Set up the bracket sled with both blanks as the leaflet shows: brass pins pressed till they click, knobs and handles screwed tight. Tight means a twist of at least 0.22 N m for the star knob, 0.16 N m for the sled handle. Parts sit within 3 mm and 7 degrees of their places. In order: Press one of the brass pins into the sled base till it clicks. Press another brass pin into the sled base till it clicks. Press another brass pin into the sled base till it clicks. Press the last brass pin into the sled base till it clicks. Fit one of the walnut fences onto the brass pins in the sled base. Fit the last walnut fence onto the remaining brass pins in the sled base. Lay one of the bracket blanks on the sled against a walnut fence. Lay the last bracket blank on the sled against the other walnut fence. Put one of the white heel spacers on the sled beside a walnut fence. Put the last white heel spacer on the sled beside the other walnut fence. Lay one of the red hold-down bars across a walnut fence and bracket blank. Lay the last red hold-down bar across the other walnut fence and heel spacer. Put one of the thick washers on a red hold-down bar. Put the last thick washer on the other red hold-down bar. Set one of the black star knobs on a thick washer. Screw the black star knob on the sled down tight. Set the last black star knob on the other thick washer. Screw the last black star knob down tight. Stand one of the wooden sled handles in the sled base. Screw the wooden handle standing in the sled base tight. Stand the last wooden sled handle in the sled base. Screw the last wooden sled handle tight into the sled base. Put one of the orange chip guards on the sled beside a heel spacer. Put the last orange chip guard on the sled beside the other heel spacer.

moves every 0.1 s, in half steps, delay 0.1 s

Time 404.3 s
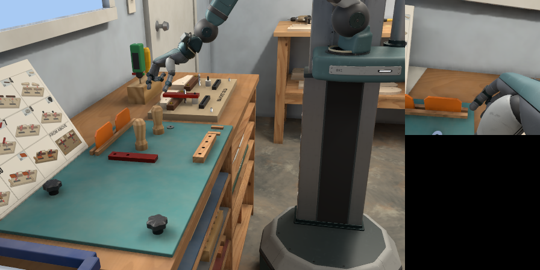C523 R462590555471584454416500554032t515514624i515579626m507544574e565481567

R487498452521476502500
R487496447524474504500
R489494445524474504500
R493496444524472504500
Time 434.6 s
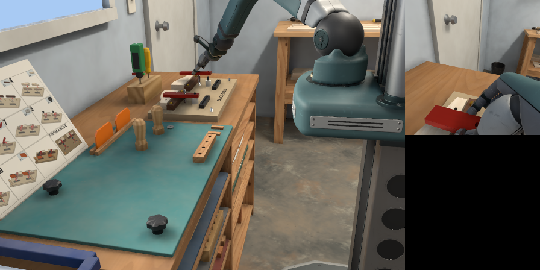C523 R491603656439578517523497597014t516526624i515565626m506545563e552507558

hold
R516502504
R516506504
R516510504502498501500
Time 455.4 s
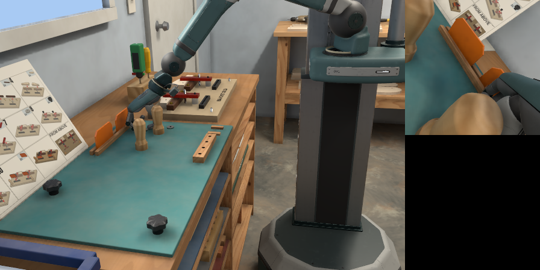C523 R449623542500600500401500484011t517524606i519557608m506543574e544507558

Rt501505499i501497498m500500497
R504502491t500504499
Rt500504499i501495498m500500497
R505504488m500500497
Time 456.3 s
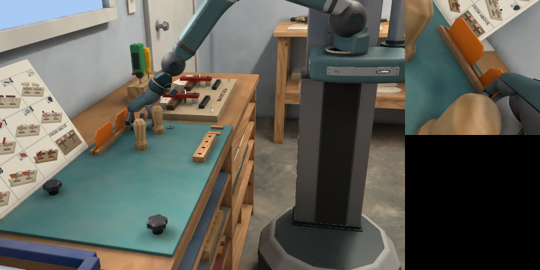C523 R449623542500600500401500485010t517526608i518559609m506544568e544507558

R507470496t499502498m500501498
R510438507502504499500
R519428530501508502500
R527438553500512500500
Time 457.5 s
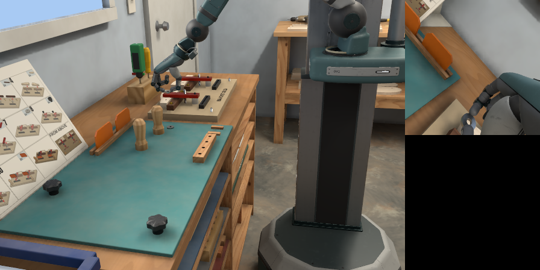C523 R468602579500600500400500509010t517526607i518559609m506545565e561483573

R555506572500516500500
R550508561500514500500
R542508546502510499500
R533508535501508498500
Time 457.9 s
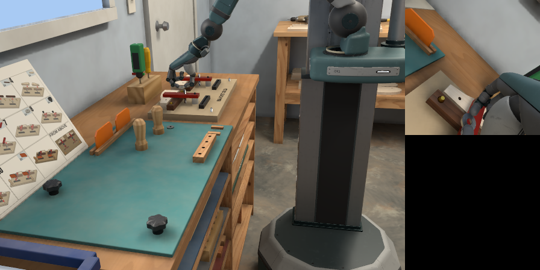C523 R480603594499600500402499520010t517526607i518559609m506545565e566479579

R517506518
hold
hold
hold
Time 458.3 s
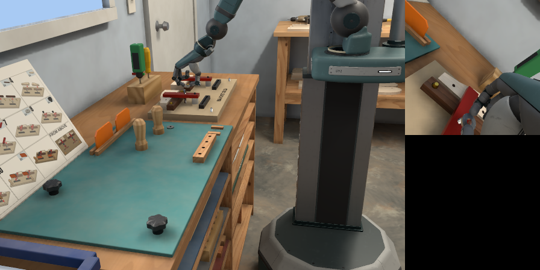C523 R483603598500600500403500523010t517526607i518559609m506545565e567479581

hold
hold
R490508488501504504500
R484512488500506506500
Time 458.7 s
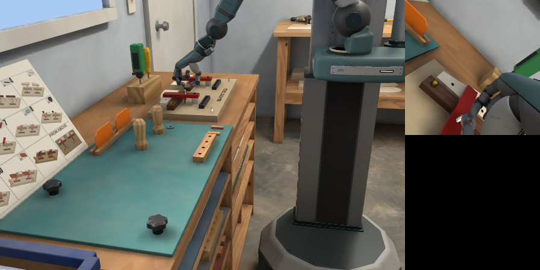C523 R483603599500600499403500523010t517526607i518559609m506545565e565480581

R484514486499506504500
R485512483499506504500
hold
hold
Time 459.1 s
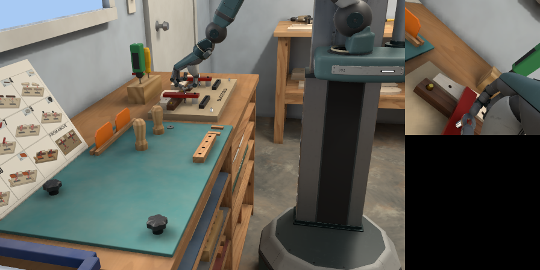C523 R481606599496600497404496526010t517526607i518559609m506545565e563483582

hold
hold
R500498479
R502496477
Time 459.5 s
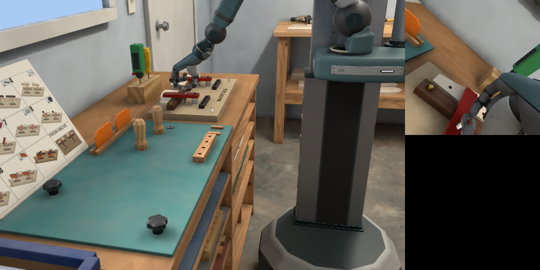C523 R480606599496600497404496526010t517526607i518559609m506545565e562483582

R502496479
hold
hold
hold
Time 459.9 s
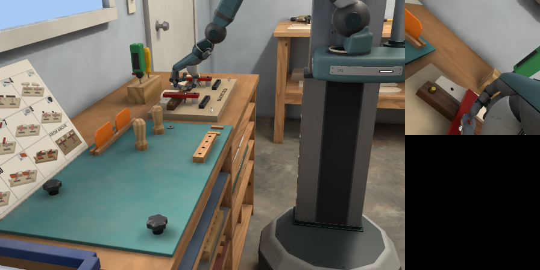C523 R480605598496600497404496526010t517526607i518559609m506545565e563482581

R503498489
R506498492
hold
hold
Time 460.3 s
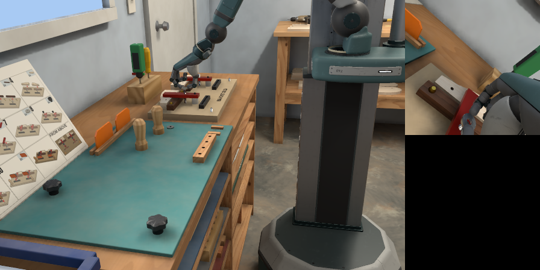C523 R481605598495600498404496526010t517526607i518559609m506545565e564481581

hold
hold
hold
R500506492
R498512494500502500500
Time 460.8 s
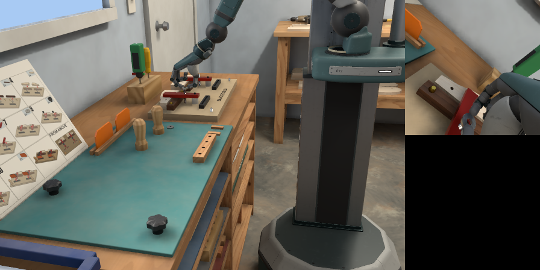C523 R481605598495600498404496527010t517526607i518559609m506545565e565481581

hold
R498504492
R497504490
R497504488
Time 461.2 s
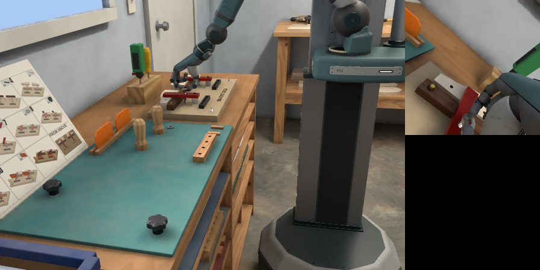C523 R481606599495600497404496527010t517526607i518559609m506545565e563482582

R498504486
R500504484
hold
R500504485
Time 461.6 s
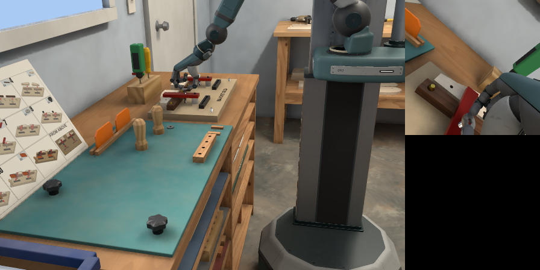C523 R481606599495600497404496527010t517526607i518559609m506545565e563483582

hold
R502504485
R501504487
hold
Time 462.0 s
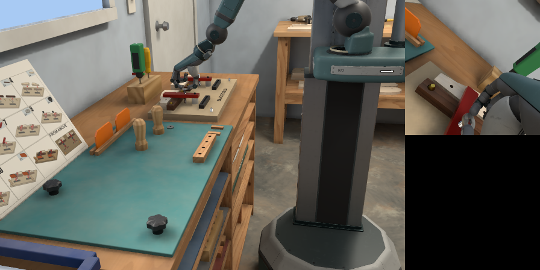C523 R481606599495600497404496527010t517526607i518559609m506545565e563483582

R501504487
R499504488
hold
R498502486
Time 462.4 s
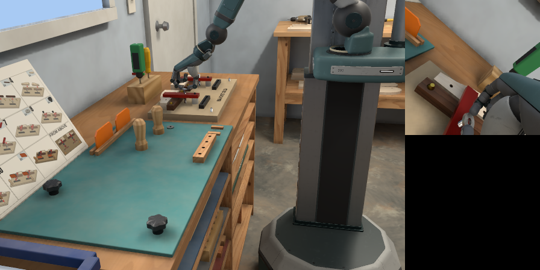C523 R481607599495600497404496527011t517526607i518559609m506545565e563483582

hold
R500504484
R500506484
R500508484
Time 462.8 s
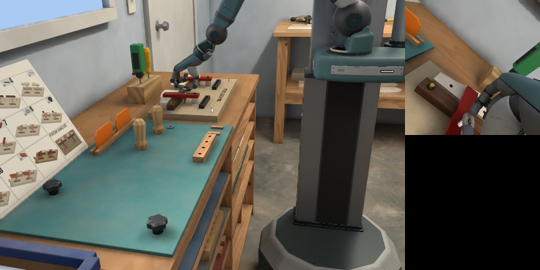C523 R481607599495600497404496527010t517526607i518559609m506545565e563483582

hold
hold
hold
R500496484
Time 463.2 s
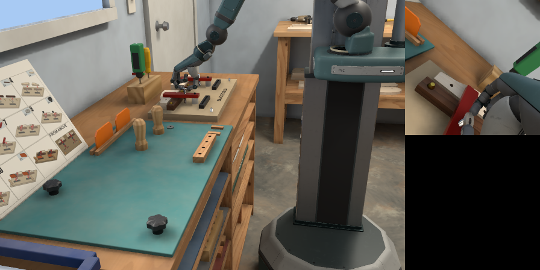C523 R481607599495600497404496527011t517526607i518559609m506545565e562484582

R500488484
R498488484
hold
hold
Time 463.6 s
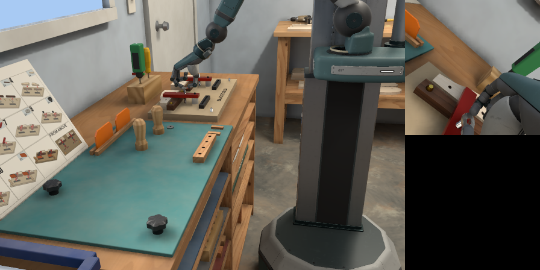C523 R481605599495600497404496527010t517526607i518559609m506545565e563482582

hold
R499500482510490497500
R498500480515480496500
R498500480517476495500
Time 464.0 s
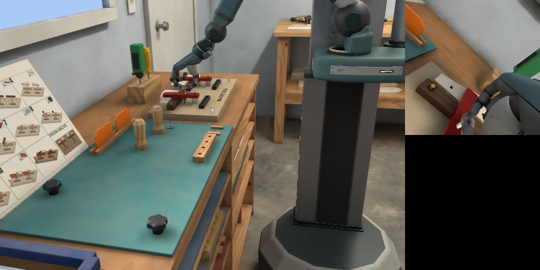C523 R481605599497600501402497521010t517526607i518559609m506545565e564482582

R499500482517476495500
R497498482517478495500
R497498482513482496500
R500500484508490498500
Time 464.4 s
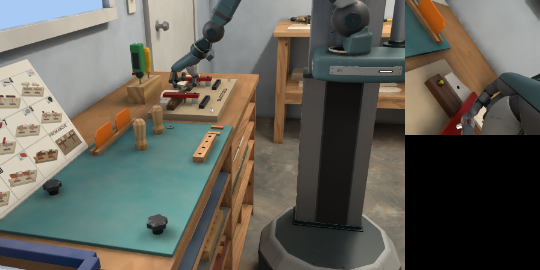C523 R480605598500599513400499504010t517526607i518559609m506545565e564482581

R503500487504496499500
hold
hold
R501500489
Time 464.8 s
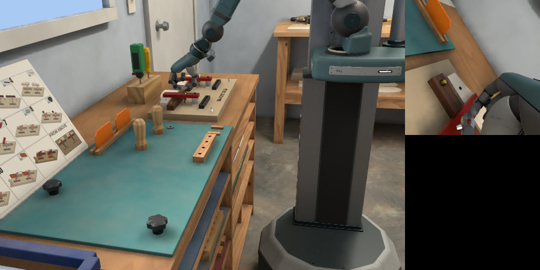C523 R480605597500599515400500500010t517526607i518559609m506545565e564481580

hold
R502502493
R505502495501502502500
R505502496501504502500
R503502495
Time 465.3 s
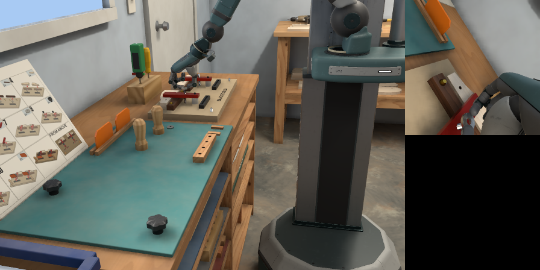C523 R480605598500599515400499501010t517526607i518559609m506545565e564481580

hold
hold
hold
hold
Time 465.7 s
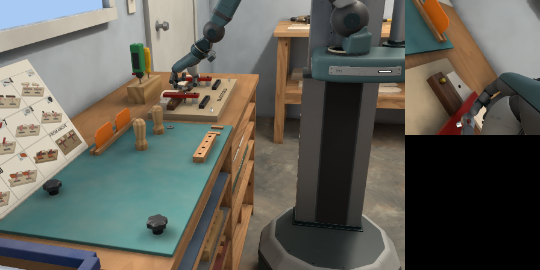C523 R481605598499599515400499502010t517526607i518559609m506545565e564481580

R499506490
R497510490
hold
R497504490
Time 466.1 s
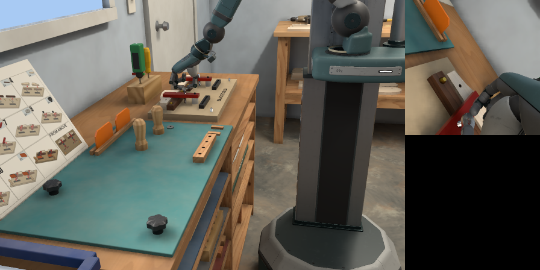C523 R480606598499599515400499502010t517526607i518559609m506545565e563482581

hold
hold
R499502488
R498502486
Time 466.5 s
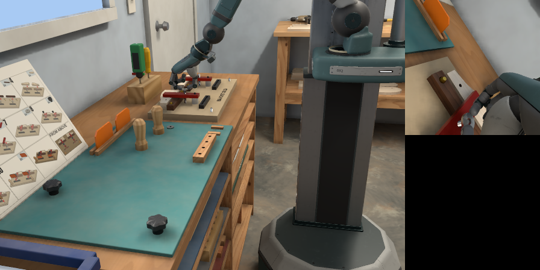C523 R480606599499599515400499502011t517526607i518559609m506545565e563483581

R500502485
hold
R501502487
hold
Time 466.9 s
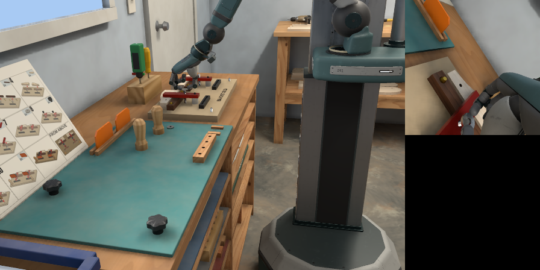C523 R480607598499599514400499502010t517526607i518559609m506545565e563483581

R501502489
R501500489500502500500
R501500489
R499500490
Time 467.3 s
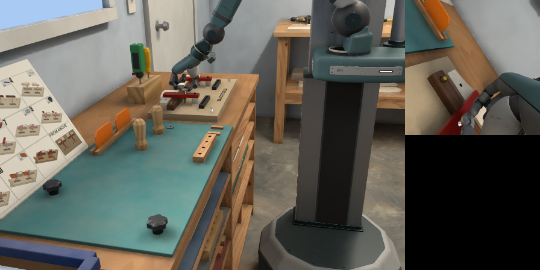C523 R480607599499599514400499502010t517526607i518559609m506545565e563483581

R499500490
R499500490
hold
R501502487
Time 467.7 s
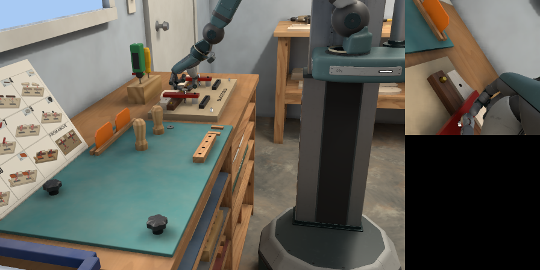C523 R480607599499599514400499502011t517526607i519559609m506545565e563483581

R501504487
R501506487
hold
R499504490
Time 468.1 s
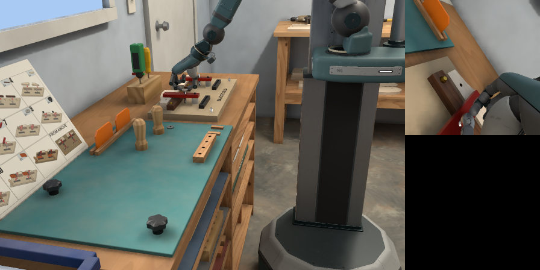C523 R480607598499599514400499502011t517526607i518559609m506545565e562483581

R499502490502500499500
hold
hold
R501504487
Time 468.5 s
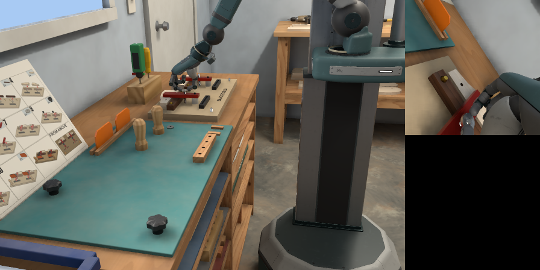C523 R480608598500599514400499502011t517526607i518559609m506545565e562483581

R501510487501500498500
R501512489
R499510490501500498500
R501508487
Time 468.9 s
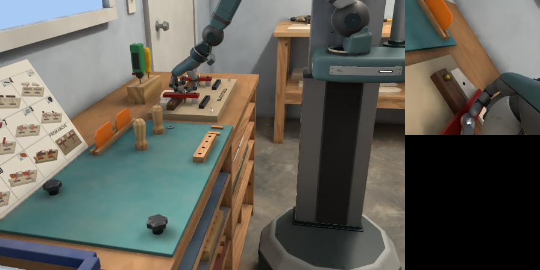C523 R480609598501599514400500502011t517526607i518559609m506545565e561484581

R501504487
hold
hold
hold
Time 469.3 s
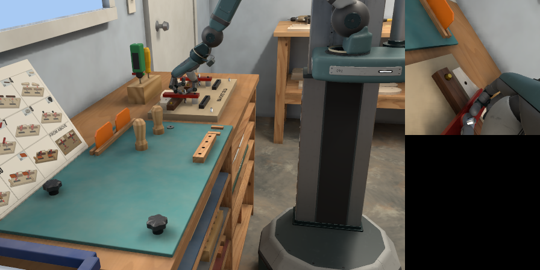C523 R480610598501599514400501501011t517526607i518559609m506545565e561484581

hold
Rt499501499i500497498
Rt501500500i500499500
Rt500498500i500502500
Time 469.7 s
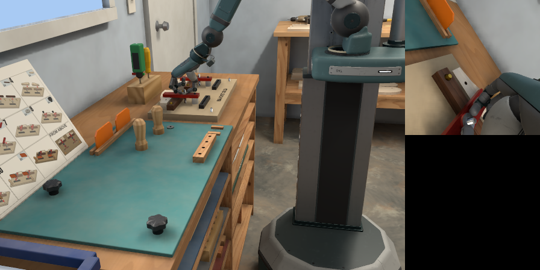C523 R480610598501599514400501501011t517526607i518559609m506545565e561484581

Rt500495500i500505500
Rt499492500i499513499m500500502
Rt500497499i499511499m500499505
Rt500501499i499507499m500499507
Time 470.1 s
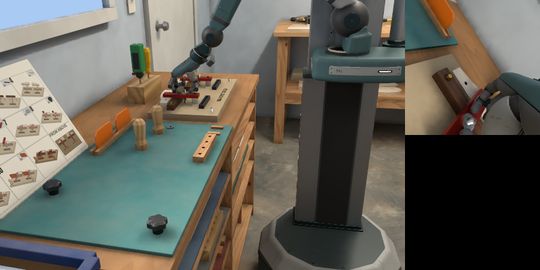C523 R480610598501599514400501501021t516520607i518567609m506544566e561484581

hold
Rm500500504
Rt500501500
Rt500501500m500500502
hold
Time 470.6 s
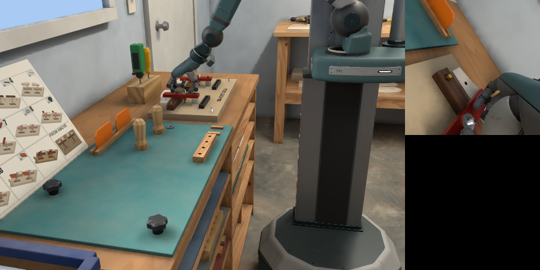C523 R480610598501599514400501501020t517523606i517571608m506543574e561484581

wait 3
R502500491
R502492491
R502480491
R500472492
R502466491
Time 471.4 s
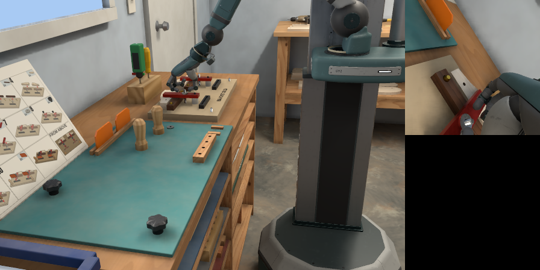C523 R480608598501599514400501501019t517523606i517571608m506543574e563483581

R502472491
hold
R502498491
hold
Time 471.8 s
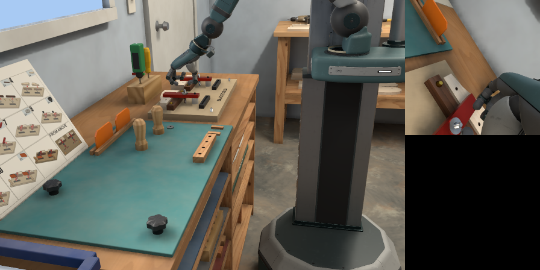C523 R480602598501599514400501501019t517523606i517571608m506543574e566480580

hold
hold
R489512460498498501500t500499500
R478522427496494501500
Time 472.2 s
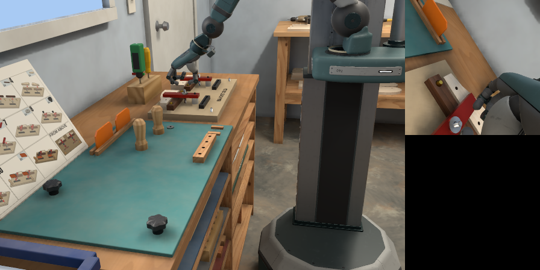C523 R481602598501599514400501501019t517523606i517571608m506543574e566480580

R474528406496492499500
R474530393494492500500
R476532384494492500500
R479532381494492500500
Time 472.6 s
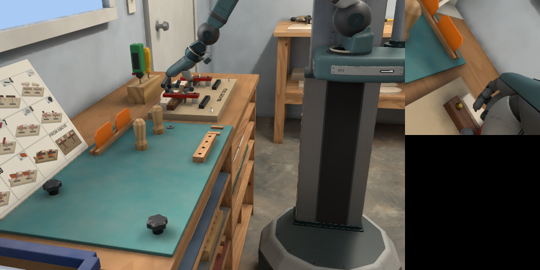C523 R476607583500600510400501496020t517522606i517571608m506543574e560485574

R485530382494492500500
R490528382494492500500
R499524392494494502500
R505520405494496502500
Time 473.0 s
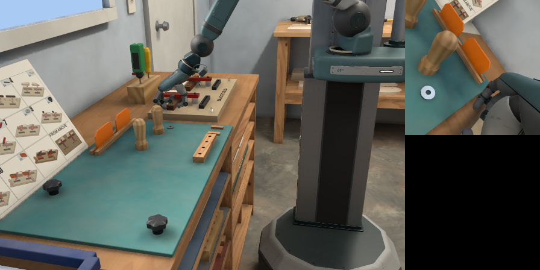C523 R471614561501600504401501489020t517522606i517571608m506543574e554490566

R509514423496496501500
R514506438498496501500
R516500460
hold
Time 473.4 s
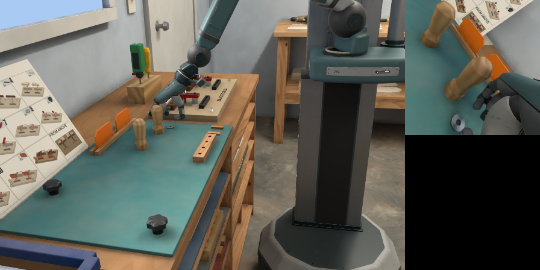C523 R470618546501600501401502485020t517522606i517571608m506543574e554492560

hold
hold
R503516487
R503526489501502502500
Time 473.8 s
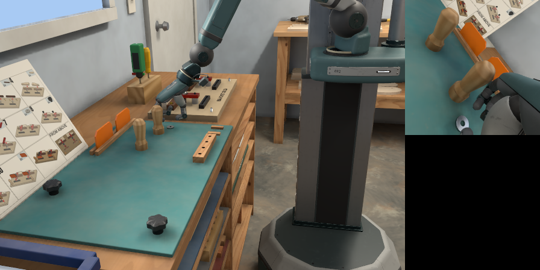C523 R471617546501600500401501485020t517522606i517571608m506543574e554491559

R503528489
R505522488
R505512488
hold
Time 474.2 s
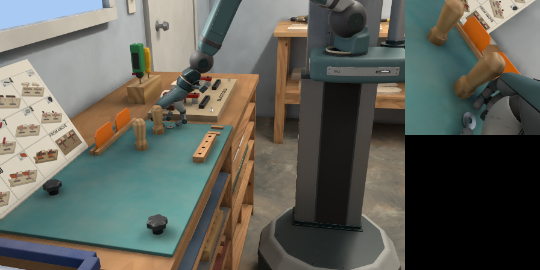C523 R471623546500600500401500485020t517522606i517571608m506543574e552494559

hold
hold
hold
hold
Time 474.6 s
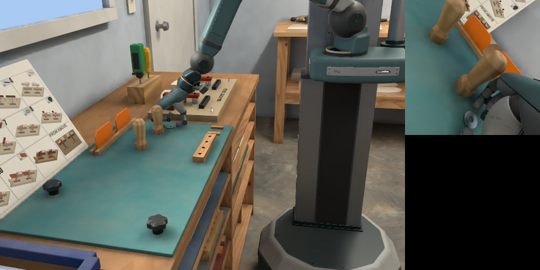C523 R471623546500600500401500485020t517522606i517571608m506543574e551495559

R506500490
R506498492
hold
hold
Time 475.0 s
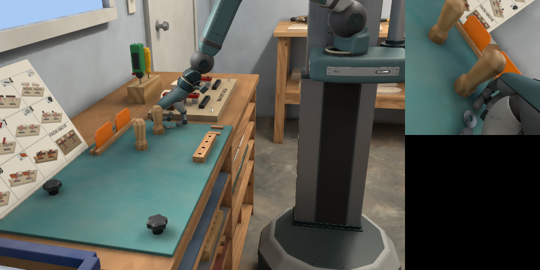C523 R471623546500600500401500485020t517522606i517571608m506543574e552494559

R505502488500502500500
hold
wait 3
Rt500505500i500495500
hold
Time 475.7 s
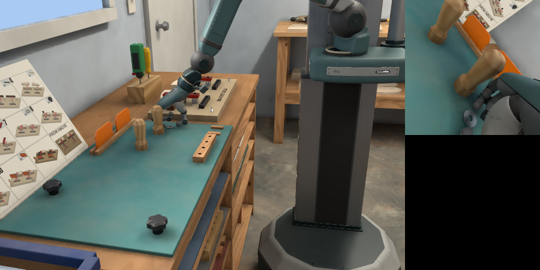C523 R472623546500600500401500486020t517522606i517571608m506543574e552494559

Rt501504500i501495500
Rt501502500i501495500
Rt501502500i501495500
Rt499497500i500495500
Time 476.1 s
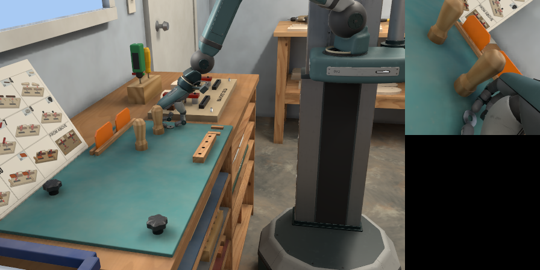C523 R472623546500600500401500486012t518527606i518564608m506543574e552494559

Ri500495500
Ri500495500
Ri501495500
Ri501494500
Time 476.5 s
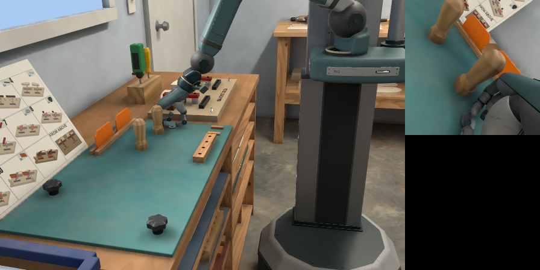C523 R472623546500600500401500486012t517524606i518559608m506543574e552494559

Rt500501500i500499499
Rt501504499i501498498m500500498
Rt501505498i501497497m500500497
Ri501495497
